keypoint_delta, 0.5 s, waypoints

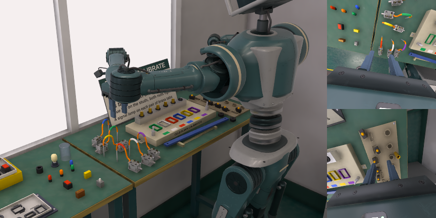R 243 738 1929, 0 100 0, 70 0 71, 31. L -163 636 1351, -1 100 -1, 69 1 72, 42. Base. Camera 849, 0 42 91, 100 0 0

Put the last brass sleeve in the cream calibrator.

R548535534501501499501501499 L500500500
